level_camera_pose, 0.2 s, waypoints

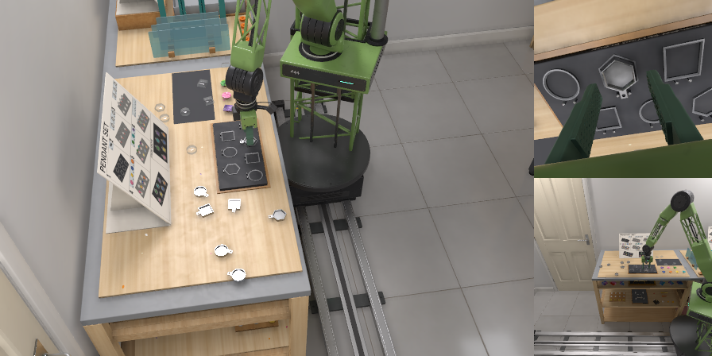R -97 1308 1331, 0 100 0, 18 0 -98, 52. Base. Camera 1359, -2 75 66, 100 3 0
R476827583500600500518500402052 B500500500

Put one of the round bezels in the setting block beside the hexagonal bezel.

R472823577500600500539500408055
